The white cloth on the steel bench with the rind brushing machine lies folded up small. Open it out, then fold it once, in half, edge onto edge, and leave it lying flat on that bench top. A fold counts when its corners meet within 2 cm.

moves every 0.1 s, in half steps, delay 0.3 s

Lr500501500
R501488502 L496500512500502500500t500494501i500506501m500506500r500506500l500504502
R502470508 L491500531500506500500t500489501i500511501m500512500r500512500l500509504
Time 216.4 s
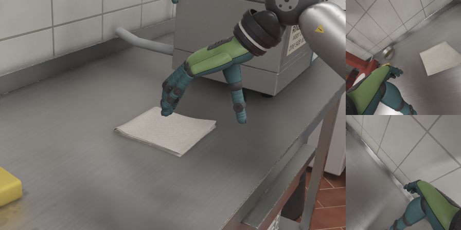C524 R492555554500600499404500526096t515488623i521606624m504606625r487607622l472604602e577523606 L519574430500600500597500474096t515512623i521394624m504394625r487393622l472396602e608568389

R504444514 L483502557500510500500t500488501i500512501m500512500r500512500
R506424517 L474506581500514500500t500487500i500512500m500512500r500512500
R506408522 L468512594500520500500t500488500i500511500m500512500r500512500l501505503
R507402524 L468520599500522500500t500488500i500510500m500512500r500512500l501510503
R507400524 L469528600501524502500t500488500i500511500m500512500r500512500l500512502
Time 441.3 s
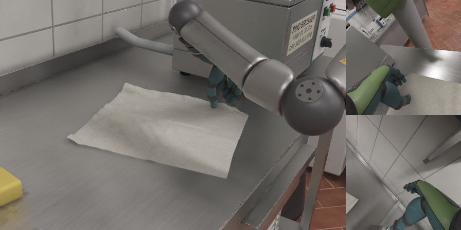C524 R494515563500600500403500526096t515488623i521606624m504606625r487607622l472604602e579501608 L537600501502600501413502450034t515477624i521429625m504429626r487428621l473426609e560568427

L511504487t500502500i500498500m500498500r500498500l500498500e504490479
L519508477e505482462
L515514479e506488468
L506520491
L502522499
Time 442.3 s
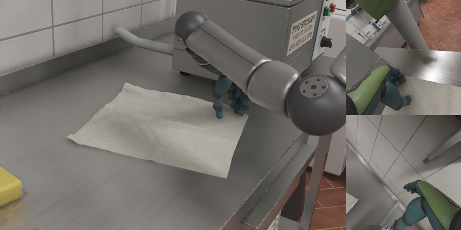C524 R494515563500600499403500526096t515488623i521606624m504606625r487607622l472604602e579502608 L540606498502600501412502453038t515479624i521427625m504427626r487426621l473424609e561567421

L505504501t500507500i500496500m500494499r500496500l500496500
L504504502i500498500m501495499r500498500l500498500
L505504504t500509500i500495500m501493500r500495500l500495500
L507504503t500507500i500498500m500498500r500497500l500498500
L507502503t500510500i500494500m500496501r500494500l500495500
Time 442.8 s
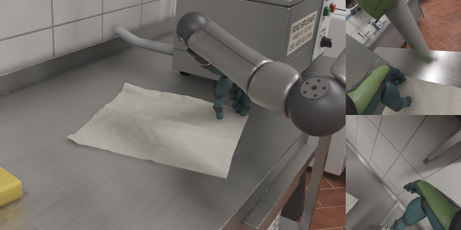C524 R494515563500600499403500526096t515488623i521606624m504606625r487607622l472604602e579501608 L541606498502600501412502453044t515483624i521423625m504423625r487423621l473421609e561567421

L505502501t500507500i500497500m500499500r500497500l500497500
L507502503t500509500i500494500m500495500r500495500l500495500
L507502503t500506500i500497500
L504502502t500508499i500494500m499492500r500494500l500496499
L504502502i500496500
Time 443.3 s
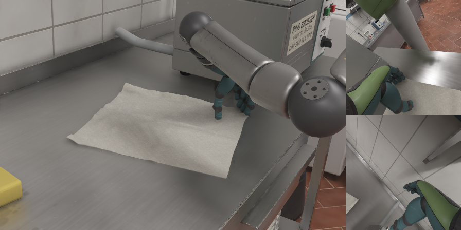C524 R494515563500600499403500526096t515488623i521606624m504606625r487607622l472604602e579501608 L543606499502600501412502453061t515493624i521417626m504417625r487416621l472414609e562567421

L507502503t501507499i500495500m500491500r500495500l500495498
L507502503t501505500i500496500m500496500r500496500
L505500504t501505500i500495500m500497500r500495500l500496498
L505500504t501504500i500496500r500496500l500497499
L507500503t500504500i500495500m500497500r500495500l500497499
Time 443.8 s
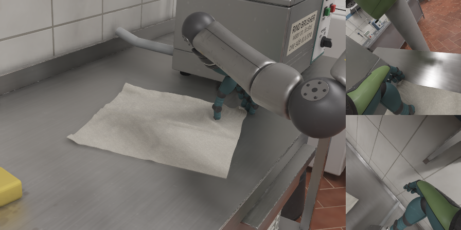C524 R494515563500600499403500526096t515488623i521606624m504606625r487607622l472604602e579501608 L544606500502600501412502453079t515502623i521410626m504408625r487409621l472408608e562568422

L505500501m500497500l500497499
L504500502t500503500i500496500m500495500r501495500l500497498
L504500502
L504500502t500501500r500498500
Lt500498501
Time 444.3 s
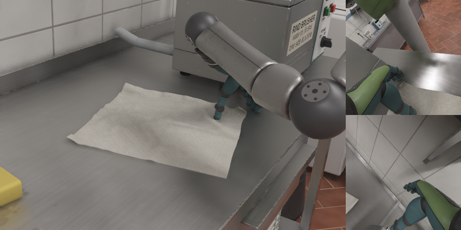C524 R494515563500600499403500526096t515488623i521606624m504606625r487607622l472604602e579501608 L546606501502600501412502453092t515509623i521402626m504403625r487402622l472402606e562568422

hold
Lt500497501
L500498500t500496501
L500486500
L496474498i500502500m500503500r500503500l500503502
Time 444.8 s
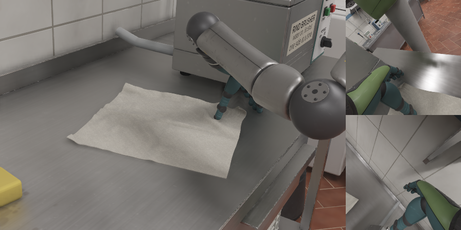C524 R494515563500600499403500526096t515488623i521606624m504606625r487607622l472604602e579501608 L546606501502600501412502453096t515510624i521400626m504400625r487399622l473403606e562568422

L481472488t500494500i500508500m500509500r500508500l500508503
L466478478t500489500i500511500m500512500r500512500l500511503
L465496477t500489499i500510499m500512500r500512500l500509501
L473510482t500490499i500510499m500512500r500512500l500506500
L485512490t500489500i500510500m500506500r500506500l500504500
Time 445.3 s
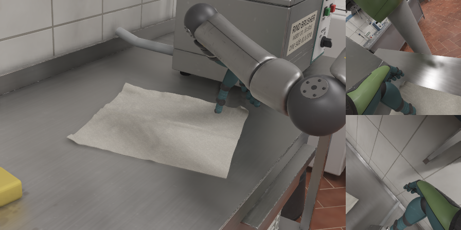C524 R494515563500600499403500526096t515488623i521606624m504606625r487607622l472604602e579501608 L544601499502600501412502453082t515503625i521406626m504406625r487405622l473409608e561567421

Lt500495500i500506500m500505500r500505500
Lt500495500i500504500m500504500r500504500
Lt500501500i500501500m501500500
Lt500495500i500503500m500501500
Lt500498500i500501500m500501500
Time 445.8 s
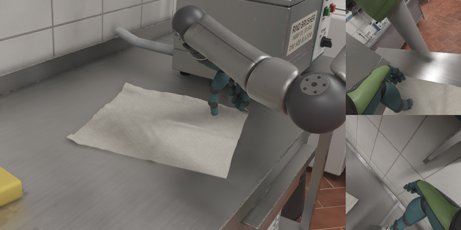C524 R494515563500600499403500526096t515488623i521606624m504606625r487607622l472604602e579501608 L539602496502600501412502453053t515488624i521420625m504419625r487419622l473418609e560565421

Lt500497500i500501500
Li500499500
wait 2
L499508498
L499516498
L500518500
L501516502
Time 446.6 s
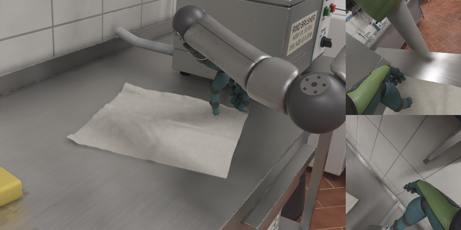C524 R494515563500600499403500526096t515488623i521606624m504606625r487607622l472604602e579501608 L539602496502600501412502453048t515484624i521422625m504421625r487421622l473419609e560565421

L500510500
Lt500503500i500497500m500498500r500497500l500498500
L503504501t499504500
L505504501t499505500m500498500l500498500
L505504501t499507500i500497500m500497500r500497500l500497500
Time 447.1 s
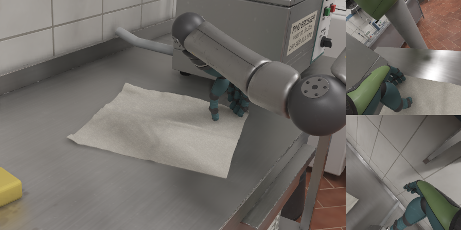C524 R494515563500600499403500526096t515488623i521606624m504606625r487607622l472604602e579501608 L539606496502600501412502453048t515484624i521422625m504421625r487421622l473419609e561566421

L505504501i500498500r500498500l500498500
L505502501t500508500i500496500m500495500r500496500l500498500
L505502501t500505500i500498500m500497500r500498500l500498500
L505502501t500508500i500495500m500495500r500495500l500495499
L507502503t501505500i500497500m500497500r500497500l500497500
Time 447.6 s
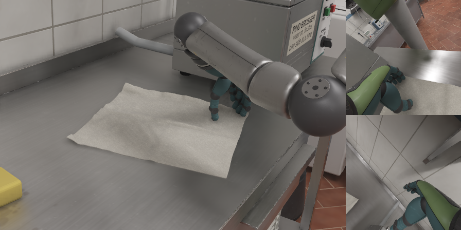C524 R494515563500600499403500526096t515488623i521606624m504606625r487607622l472604602e579501608 L540606497502600501412502453057t515490624i521417625m504418625r487417622l473414609e561566421

L505502504t501507500i500495500m500495500r500494500l500498499
L505502504r500497500l500498499
L505502501t501506500i500495500m500495500r500495500l500495498
L505502501l500497499
L504502502t501506499i500495500m500494500r500495500l500497499
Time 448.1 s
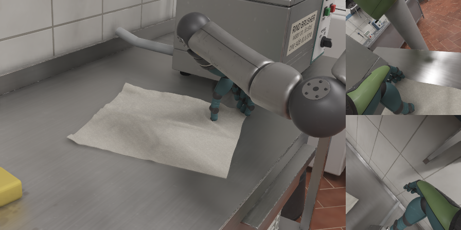C524 R494515563500600499403500526096t515488623i521606624m504606625r487607622l472604602e579501608 L541606497502600501412502453073t515499624i521412625m504412625r487411622l472410609e562567421

L505502504i500496500r500496500l500498499
L507502503t500505499i500495500m500495500r500495500l500496499
L505500501t500503500
L504500502t500504500i500496500m500493500r500496500l500496498
L504500502l500496498
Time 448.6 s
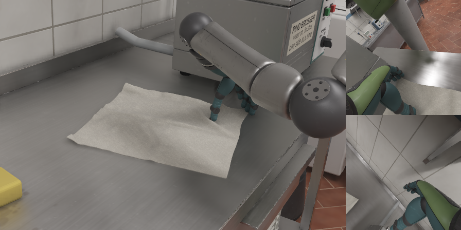C524 R494515563500600499403500526096t515488623i521606624m504606625r487607622l472604602e579501608 L543606498502600501412502453088t516507624i521404625m504405625r487404622l472405607e562567421

L504500502t500501500m500498500
Lt500499500l500499500
Lt500498500
Lt500497501
Lt500497501
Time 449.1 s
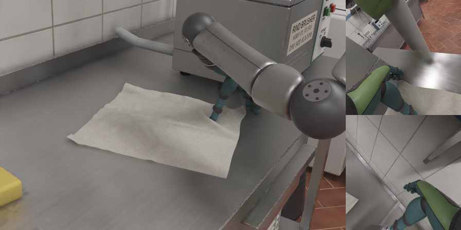C524 R494515563500600499403500526096t515488623i521606624m504606625r487607622l472604602e579501608 L544606499502600501412502453096t515512623i521399625m504398625r487399622l472399604e562568421

Lt500497501
L500498500t500497501l500499499
L500484500499498498500
L496468500499494498500t500495501i500503500m500503500r500502500l500502501
L482460501500484500500t500491500i500509500m500508500r500508500l499506503
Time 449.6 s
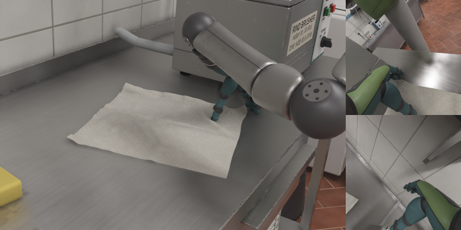C524 R494515563500600499403500526096t515488623i521606624m504606625r487607622l472604602e579501608 L544606499502600501412502453096t515509624i521399625m504398625r487399622l472400605e562568421

L467460504500472500500t500490500i500512500m500512500r500511500l499510503
L451466508500464500500t500491499i500512500m500512500r500511500l500511502
L442474512498462501500t500490500i500512500m500512500r500511500
L441486515498464501500t500489500i500511500m500512500r500511500l500506500
L446496519498464501500t500490500i500505500m500505500r500505500l500505500
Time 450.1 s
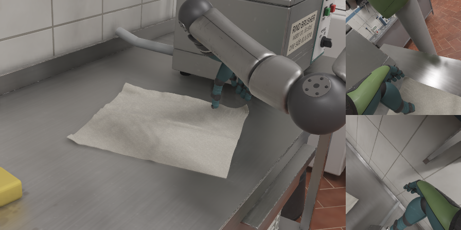C524 R494515563500600499403500526096t515488623i521606624m504606625r487607622l472604602e579501608 L539597499502600501420502440074t515498625i521410625m504408625r487408622l472411609e561565420

L446500523499462503500t500497500i500503500m500505500r500505500
L450504526499464503500t500498500
L452508529499464503500i500502500m500501500
L451512532498464501500t500493499i500505499m500501499
L458514530498470501500t500499500i500501500m500501500
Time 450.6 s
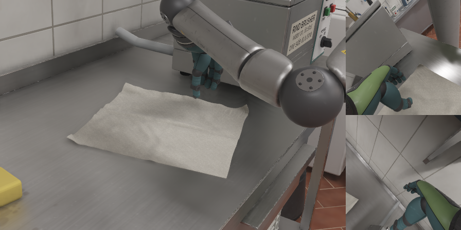C524 R494515563500600500403500526096t515488623i521606624m504606625r487607622l472604602e579501608 L524595504501600500446500416050t515486625i521422625m504421625r487420622l473420609e558564423

L468514524499478503500i500499500
L480510514499486503500t500502500
hold
hold
L502500499m500499500
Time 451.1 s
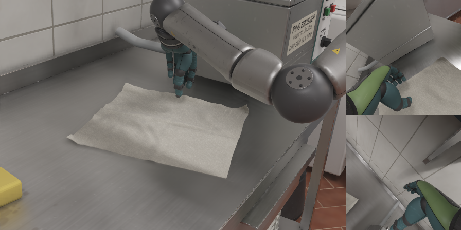C524 R494515563500600500403500526096t515488623i521606624m504606625r487607622l472604602e579501608 L513598512500600499470499404045t515484625i521423625m504423625r487422622l473420609e556565429

L503502501
L507514500
L510528501
L508530502
L505522501
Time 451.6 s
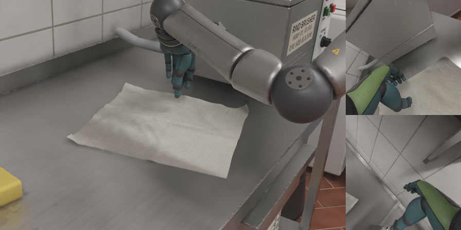C524 R494515563500600499403500526096t515488623i521606624m504606625r487607622l472604602e579501608 L513599512500600499471498404046t515484624i521423625m504422625r487422622l473420609e556565429

L502518499
L500514500
L498508501
hold
L500500500
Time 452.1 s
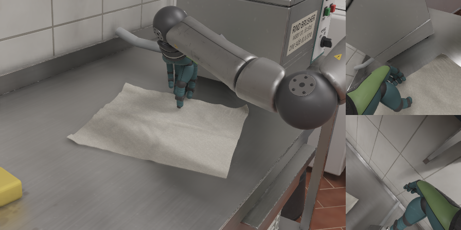C524 R494515563500600499403500526096t515488623i521606624m504606625r487607622l472604602e579501608 L514605512500600498471498404046t515484624i521423625m504422625r487422622l473420609e558568429

Lt500497500i500502500m500503500r500503500l500504500
Lt500495500i500505500m500505500r500506500l500506500
Lm500505500l500506500
Lt500496500i500505500m500505500r500506500l500506500
Lt500496500i500504500m500505500r500506500l500505500
Li500505500m500505500r500506500l500505500
Lt500496500i500504500m500505500r500506500l500505500
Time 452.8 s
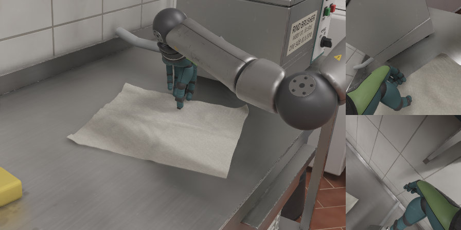C524 R494515563500600499403500526096t515488623i521606624m504606625r487607622l472604602e579501608 L514606512500600499471499404038t515480624i521427625m504427625r487427622l472426609e558568429

Lt499496500i500504500m500505500r500506500l500505500
Lt499496500i500504500m500505500r500506500l500505500
Lt500495500i500505500m500505500r500506500l500505500
Lt500495500i500505500m500505500r500506500l500505500
Lt500495500i500505500m500505500r500506500l500505500
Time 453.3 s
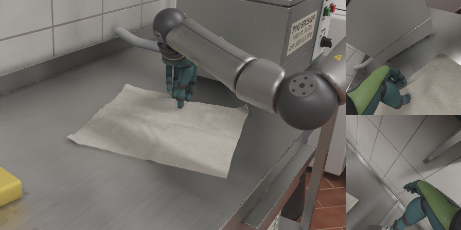C524 R494515563500600499403500526096t515488623i521606624m504606625r487607622l472604602e579501608 L514606512500600499471498404026t515474624i521434625m504435625r487436622l472434609e558568429

Lt500495500i500505500m500505500r500506499l500505500
Lt500495500i500505500m500505500r500506499l500505500
Lt500495500i500505500m500505500r500506500l500505500
Lt500495500i500505500m500505500r500505500l500505500
Lt500495500i500505500m500506500l501505500
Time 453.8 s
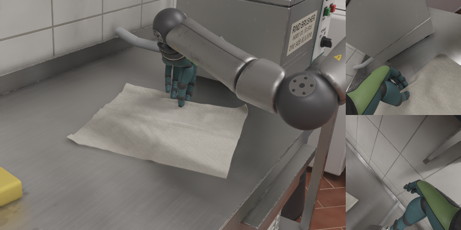C524 R494515563500600499403500526096t515488623i521606624m504606625r487607622l472604602e579501608 L514606512500600499471498404011t515467624i521441625m504442625r487446622l472442609e558568429

Lt500495500i500505500m500506500l501504500
Lt500494500i500506499
Lt500492499i500506498
Lt500494498i499504499m500503499l500501500
Lt500489496i499507498m501504498
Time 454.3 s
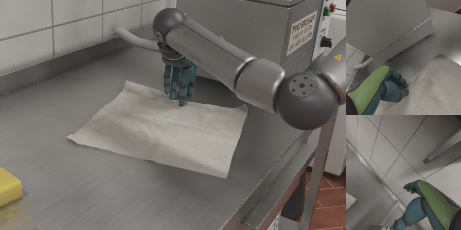C524 R494515563500600499403500526096t515488623i521606624m504606625r487607622l472604602e579501608 L514606512500600499471498404000t515462625i521447626m504450626r487452621l472450609e558568429

Lt501485495i499509497m501505498
Lt501484494i499510496m501505497
hold
hold
hold
